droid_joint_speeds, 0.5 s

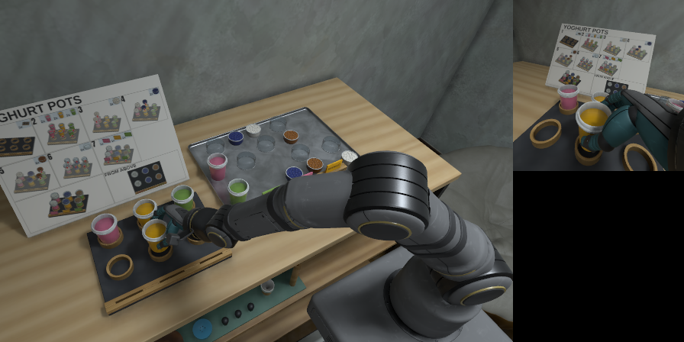R joints -69 40 -24 107 23 -17 50, 452 409 87, 13 60 -79, 99 -10 9, 42, tips 12 11 104, 18 66 105, 3 65 105. Torso joints 540. Base. Camera 6 435 738, 58 -36 -73, -48 -88 5

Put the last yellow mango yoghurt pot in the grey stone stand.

[0.04, 0.10, 0.05, -0.05, -0.01, 0.00, 0.02, 0.67, 0.000, 0.000, 0.000, 0.000, 0.000, 0.000, 0.000, 0.000, 0.000, 0.000, 0.000, 0.000, 0.000]
